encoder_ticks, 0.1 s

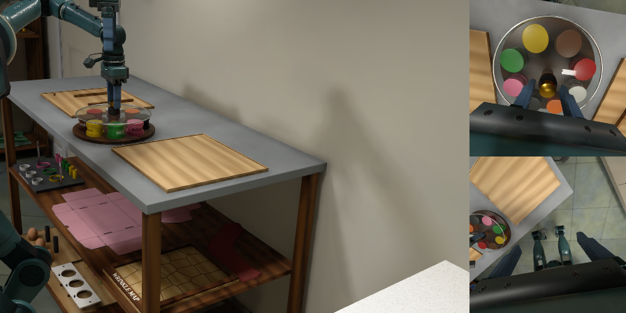R joints 135 19 -103 84 -48 98 -117, 413 -55 1168, 0 0 -100, 0 -100 0, 110. L joints -47 116 40 115 102 -74 -116, 398 324 919, 0 0 -100, -37 93 0, 48. Torso joints 339. Base. Camera 493 -1349 1368, 17 92 -35, 99 -16 6
3585,2263,874,3002,1499,3160,715,110,1515,3368,2508,3359,3212,1201,723,48,339,0,0,2048

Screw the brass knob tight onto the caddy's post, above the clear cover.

3585,2263,874,3002,1499,3160,715,110,1550,3372,2529,3354,3246,1157,720,53,339,0,0,2048
